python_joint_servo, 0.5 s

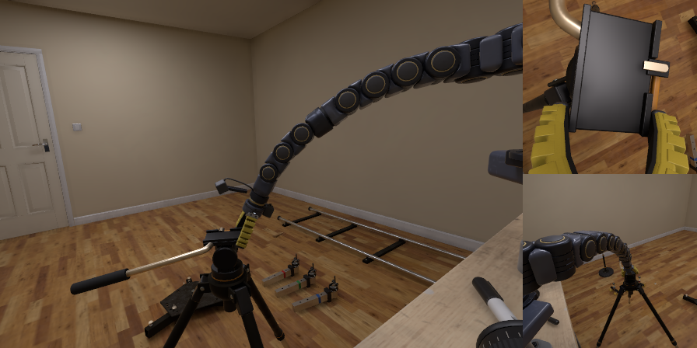R joints -24 32 -29 8 -4 10 -24, 186 561 859, 0 47 -88, 95 27 14, 60. Camera -409 387 1121, 96 19 -18, 18 -98 -5
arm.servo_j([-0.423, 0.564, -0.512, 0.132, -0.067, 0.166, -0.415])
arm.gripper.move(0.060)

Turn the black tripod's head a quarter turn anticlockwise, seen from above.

arm.servo_j([-0.405, 0.645, -0.451, 0.026, 0.043, 0.285, -1.032])
arm.gripper.move(0.048)
